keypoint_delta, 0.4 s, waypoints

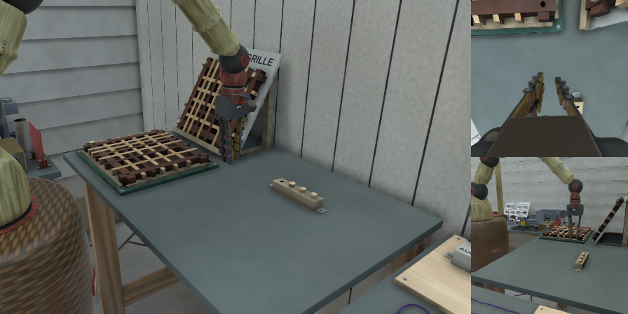R 0 441 1075, 0 100 0, 78 0 62, 26. Base. Camera 1386, 1 39 92, 100 -2 0

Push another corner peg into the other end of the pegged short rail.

R654508438502501501502500501 B500500500
